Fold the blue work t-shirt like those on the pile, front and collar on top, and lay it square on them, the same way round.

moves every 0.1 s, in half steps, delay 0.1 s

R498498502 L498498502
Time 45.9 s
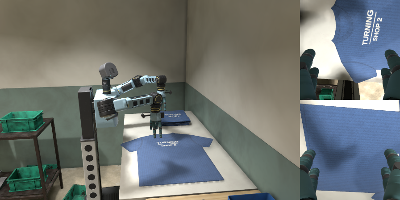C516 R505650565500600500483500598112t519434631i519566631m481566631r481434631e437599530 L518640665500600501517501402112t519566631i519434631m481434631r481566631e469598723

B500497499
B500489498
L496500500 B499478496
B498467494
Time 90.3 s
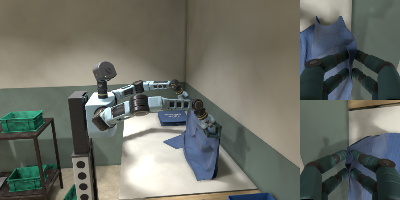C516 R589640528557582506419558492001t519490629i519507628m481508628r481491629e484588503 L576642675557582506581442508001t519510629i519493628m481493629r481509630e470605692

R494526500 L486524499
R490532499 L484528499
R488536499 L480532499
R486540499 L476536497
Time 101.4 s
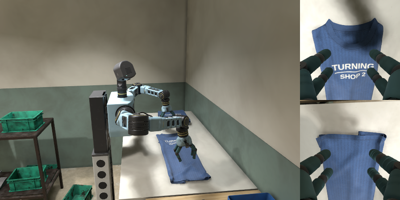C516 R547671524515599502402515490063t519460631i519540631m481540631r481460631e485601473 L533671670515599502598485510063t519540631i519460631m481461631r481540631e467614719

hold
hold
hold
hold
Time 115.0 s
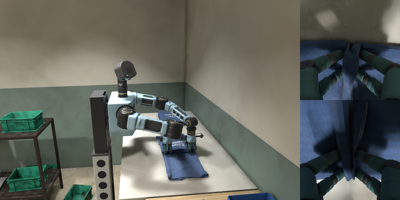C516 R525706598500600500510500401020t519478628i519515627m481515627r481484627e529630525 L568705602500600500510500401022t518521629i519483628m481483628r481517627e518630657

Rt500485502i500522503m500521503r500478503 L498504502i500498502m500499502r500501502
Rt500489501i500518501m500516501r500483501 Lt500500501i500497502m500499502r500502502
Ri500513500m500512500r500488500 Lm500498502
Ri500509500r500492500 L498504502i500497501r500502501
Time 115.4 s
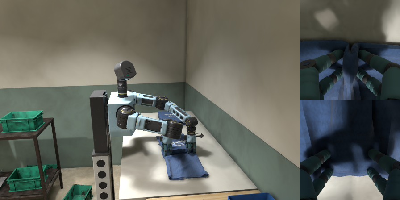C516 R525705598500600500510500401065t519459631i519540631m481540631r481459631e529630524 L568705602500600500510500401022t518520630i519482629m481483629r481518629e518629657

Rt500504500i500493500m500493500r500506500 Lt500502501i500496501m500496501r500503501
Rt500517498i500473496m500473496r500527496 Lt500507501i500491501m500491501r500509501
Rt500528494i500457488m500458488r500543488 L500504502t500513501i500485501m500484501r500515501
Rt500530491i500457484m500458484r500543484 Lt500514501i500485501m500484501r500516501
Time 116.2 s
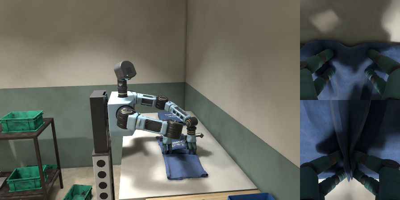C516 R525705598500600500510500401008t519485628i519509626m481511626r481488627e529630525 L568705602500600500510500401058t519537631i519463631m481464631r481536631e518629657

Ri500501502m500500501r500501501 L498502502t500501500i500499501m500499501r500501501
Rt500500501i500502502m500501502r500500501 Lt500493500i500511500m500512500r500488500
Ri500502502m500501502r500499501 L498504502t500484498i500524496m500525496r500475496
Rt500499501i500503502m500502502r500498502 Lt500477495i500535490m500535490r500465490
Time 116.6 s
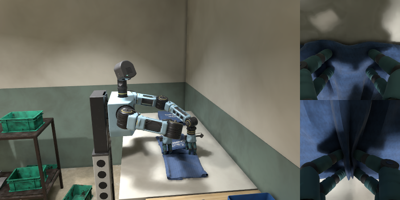C516 R525705598500600500510500401012t519484630i519512628m481513629r481486629e529630525 L568705602500600500510500401055t519536631i519465631m481466631r481534631e518629657

Rt500498501i500504502m500503501r500497501 L498504500t500476493i500533488m500533488r500467488
R498504500t500492501i500510502m500509501r500491501 Lt500486497i500517495m500517495r500483495
Rt500486501i500517502m500516501r500485501 Lt500496501i500503502m500506500r500493500
Rt500485501i500518501m500517501r500483501 L498502500t500500503i500497504m500502502r500497501
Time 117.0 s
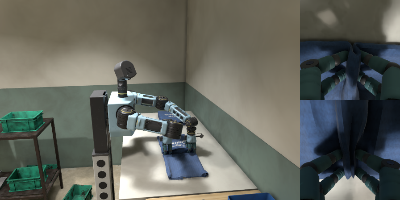C516 R525705598500600500510500401020t519480630i519517630m481518630r481482630e529630525 L568705602500600500510500401006t519515627i519492625m481488626r481512627e518630657

Rt500487501i500517501m500515501r500485501 Li500497503m500501502r500498501
R500504500t500490500i500514500m500512500r500488500 Lt500501502i500496503m500500502r500499501
Rt500493500i500511500m500509500r500491500 L500504502m500500501r500499501
Rt500495500i500508500 Li500497502m500500501r500499501
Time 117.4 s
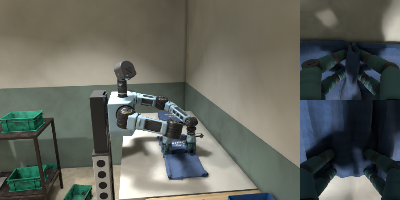C516 R525705598500600500510500401051t519466631i519533631m481534631r481466631e529630525 L568705602500600500510500401010t519515630i519489628m481487629r481514629e518630657

Rt500504500i500494500m500493500r500507500 Lt500502501i500496502m500498501r500501501
Rt500517497i500475495m500475495r500525495 Lt500507501i500490502m500492501r500507501
Rt500527493i500460487m500460487r500539487 Lt500513501i500484502m500486501r500514501
Rt500527491i500461484m500461484r500539484 Lt500514501i500484501m500485501r500515501
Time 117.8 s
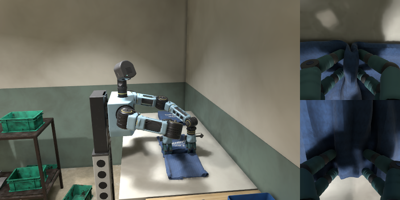C516 R525705598500600500510500401033t519474630i519523629m481523629r481477629e529630525 L568705602500600500510500401018t519519630i519484630m481483630r481516630e518629657

R498504500t500516496i500478492m500479492r500522492 L498504500t500512501i500485501m500486501r500515501
Rt500506500i500494500m500491498r500509499 Lt500509500i500488500m500489500r500512500
Rt500502502i500498502m500496501r500504501 Li500490500m500491500r500510500
Rt500501501i500500502m500498501r500502501 Lt499504500
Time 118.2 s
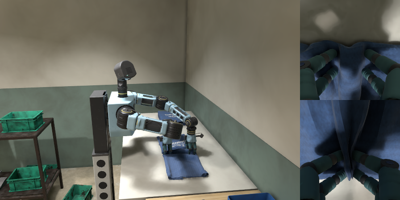C516 R525706598500600500510500401007t519486628i519509626m481511627r481489627e529630525 L568705602500600500510500401044t519531631i519470631m481470631r481529631e518629657

Rt500501501i500501502m500499501r500501501 Lt500501500i500499500m500499500r500502500
R500506498t500500501i500502502m500500501r500500501 Lt500492499i500513499m500513499r500487499
Ri500503502m500501501r500500501 Lt500482496i500527494m500526494r500474494
R500504500m500502501r500499501 Lt500475493i500537487m500536487r500463487
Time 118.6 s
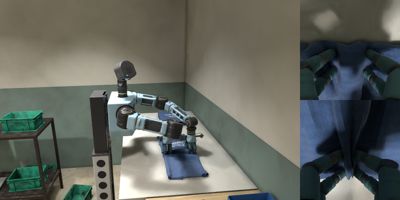C516 R525705598500600500510500401010t519485630i519511629m481513629r481486629e529630525 L568705602500600500510500401042t519530630i519472630m481472630r481528630e518629657

R498504500t500498501i500503501m500502501r500498501 Lt500478493i500532487m500531487r500468487
Rt500494501i500508501m500507501r500494501 Lt500489498i500514495m500516495r500484495
Rt500489501i500513502m500512501r500488501 L498502502t500496501i500504500m500508499r500492499
Rt500489501i500514502m500513501r500487501 Lt500498502i500501502m500504501r500496500
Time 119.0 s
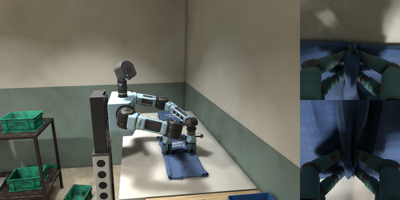C516 R525705598500600500510500401017t519482630i519515629m481516630r481484630e529630525 L568706602500600500510500401006t519514627i519492626m481489627r481511627e518630657

Rt500490501i500513502m500512501r500488501 Lt500500501i500499502m500502501r500497500
R500504500t500492501i500511501m500509501r500490501 Lt500500501i500498502m500501501r500498500
Ri500509501m500507501 Lt500501501i500498502m500500501r500499501
Rt500495501i500508501r500494501 Li500497502m500499501r500500501
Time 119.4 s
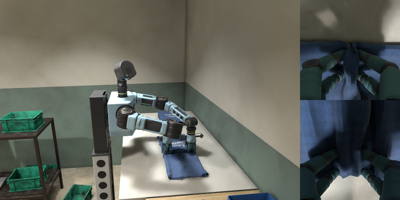C516 R525705598500600500510500401039t519472631i519527631m481528631r481472631e529630525 L568705602500600500510500401009t519514629i519489628m481488629r481513629e518630657

Rt500504499i500495499m500494499r500505499 Lt500502501i500496501m500498501r500501501
Rt500515496i500477494m500478494r500522494 Lt500505501i500493501m500494501r500505501
Rt500525491i500463485m500464485r500536485 Lt500509501i500488501m500490501r500510501
Rt500525490i500464482m500464482r500536482 Lt500510501i500488501m500489501r500511501
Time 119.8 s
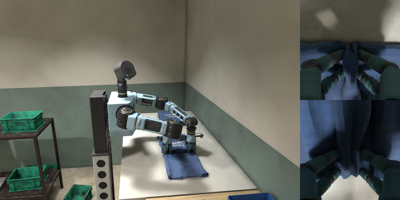C516 R525705598500600500510500401022t519480629i519518629m481518629r481481628e529630525 L568705602500600500510500401015t519517630i519486629m481484630r481515630e518630657

Rt500514496i500481492m500481492r500520492 L498504500t500509501i500489501m500490501r500511501
Rt500506500i500492498m500491498r500510498 L498504500t500507501i500491501m500492501r500509501
R498502500t500503501i500496500m500496500r500505500 Lt500505501i500493501m500493501r500508501
R498504500t500502501i500498501m500498501r500503501 Li500495502m500495502
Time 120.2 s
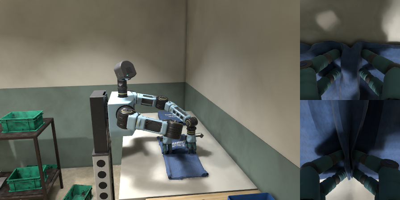C516 R525706598500600500510500401007t519486628i519510627m481511627r481488628e529630525 L568705602500600500510500401035t519526631i519475630m481475630r481524630e518629657

Rt500501501i500500501m500499501r500501501 L498504500t500501501i500498501m500498501r500502501
Rt500500501i500501501m500501501r500500501 Lt500495499i500508499m500508499r500492499
Ri500501502m500501501r500499501 Lt500489497i500516496m500516496r500483496
Rt500499501i500501502m500501501r500499501 Lt500487496i500520494m500520494r500480494
Ri500502501m500502501r500498501 Lt500484495i500523491m500524491r500476491
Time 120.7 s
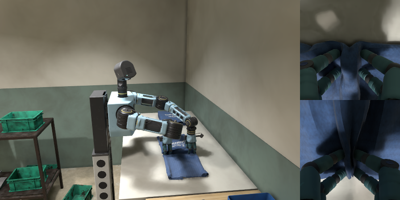C516 R525705598500600500510500401010t519486630i519512629m481513629r481487629e529630525 L568705602500600500510500401027t519522630i519479630m481479630r481520630e518629657

R498504500t500496501i500505501m500504501r500495501 Lt500491498i500513496m500514496r500487496
Rt500493501i500509501m500507501r500492501 Lt500497500i500503500m500507498r500494498
Rt500493501i500509502m500508502r500492502 Lt500499501i500500501m500504500r500497500
Rt500493501i500509502m500508502r500492502 L498504502t500500502i500498502m500501501r500499501
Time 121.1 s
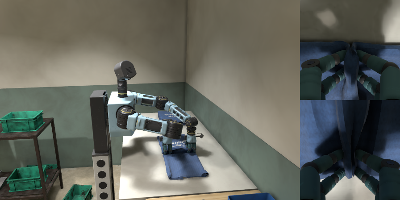C516 R525705598500600500510500401016t519483630i519515630m481516630r481484630e529630525 L568705602500600500510500401007t519513628i519491627m481488628r481511628e518630657

Rt500494501i500508501m500507501r500493501 Lt500501501i500497502m500500501r500500501
R500504500i500507501r500493501 Lt500501501i500497502m500500501r500500501
Lm500499501
Rt500503499i500496499m500495499r500505499 L500504500t500501501i500497501r500500501
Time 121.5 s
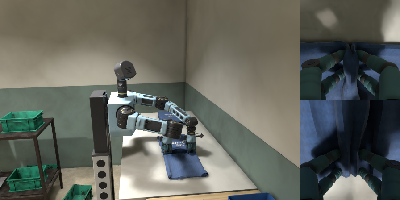C516 R525705598500600500510500401029t519477631i519523631m481523631r481478631e529630525 L568705602500600500510500401010t519514629i519488629m481487629r481513629e518630657

Rt500512496i500482494m500481494r500519494 Lt500503501i500495501m500497501r500503501
Rt500521492i500469487m500468486r500531486 Lt500505501i500493502m500494501r500506501
Rt500522491i500468484m500467483r500532483 L498504502t500505501i500493502m500494501r500506501
Rt500513495i500481491m500480490r500521490 Lt500505501i500494502m500494501r500506501
